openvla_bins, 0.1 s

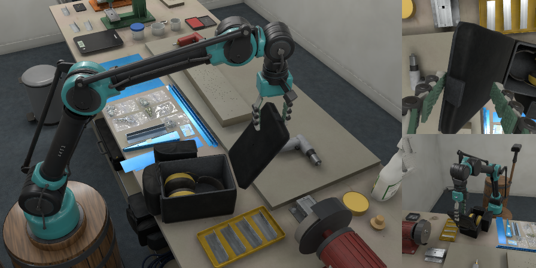R 198 -35 1148, 6 73 68, -98 16 -9, 67. Camera 1056, 1 -74 -68

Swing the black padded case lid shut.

116 124 122 128 130 126 146
